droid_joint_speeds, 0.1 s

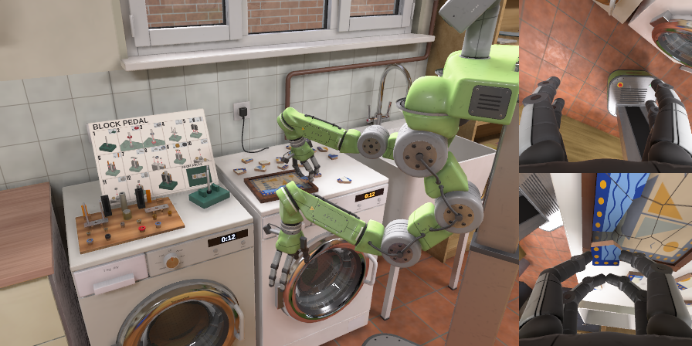R joints -9 17 64 23 89 165 130, 546 -188 908, -22 -27 -94, 91 -39 -10, 35, tips 18 -24 147, 18 27 147, -18 7 141, -18 -7 141. L joints 11 -37 64 84 56 -143 135, 381 258 811, 0 0 -100, 0 -100 0, 126, tips 18 74 147, 18 -74 147, -18 -74 147, -18 74 147. Torso joints 672. Base. Camera -82 1109 1603, 50 -75 -43, -83 -55 -1

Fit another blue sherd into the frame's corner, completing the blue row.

[0.02, 0.03, -0.01, -0.10, 0.09, -0.02, 0.26, 0.84, 0.000, 0.000, 0.000, 0.000, 0.000, 0.000, 0.000, 0.000, 0.000, 0.000, 0.000, 0.000, 0.00, 0.00, 0.00, 0.00, 0.00, 0.00, 0.00, 0.00, 0.000, 0.000, 0.000, 0.000, 0.000, 0.000, 0.000, 0.000, 0.000, 0.000, 0.000, 0.000, 0.000, 0.000, 0.000, 0.00]
